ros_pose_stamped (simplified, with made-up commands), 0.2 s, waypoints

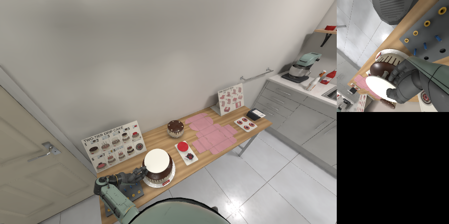R 417 255 945, 78 -63 8, 4 -8 -100, 24, tips 20 37 148, 30 79 150, 8 82 149, -13 48 79. Base. Head 13 42. Camera 112 18 1791, 72 17 -67, 22 -97 0
pose: {position: {x: 0.4169, y: 0.2547, z: 0.9453}, orientation: {x: -0.304, y: 0.605, z: -0.670, w: 0.304}}
gripper: {position: 0.0238}
thumb: {thumb_x: 0.0197, thumb_y: 0.0374, thumb_z: 0.1482}
index: {index_x: 0.0302, index_y: 0.0789, index_z: 0.1501}
middle: {middle_x: 0.0076, middle_y: 0.0817, middle_z: 0.1495}
ring: {ring_x: -0.0135, ring_y: 0.0482, ring_z: 0.0791}
base: {forward: 0.0000, left: 0.0000, turn_left: 0.000}
head: {pan: 0.224, tilt: 0.734}

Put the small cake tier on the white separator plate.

pose: {position: {x: 0.3942, y: 0.2727, z: 0.9442}, orientation: {x: -0.304, y: 0.605, z: -0.670, w: 0.304}}
gripper: {position: 0.0218}
thumb: {thumb_x: 0.0197, thumb_y: 0.0375, thumb_z: 0.1483}
index: {index_x: 0.0302, index_y: 0.0772, index_z: 0.1502}
middle: {middle_x: 0.0077, middle_y: 0.0786, middle_z: 0.1500}
ring: {ring_x: -0.0138, ring_y: 0.0485, ring_z: 0.0788}
base: {forward: -0.0002, left: 0.0000, turn_left: 0.000}
head: {pan: 0.223, tilt: 0.734}
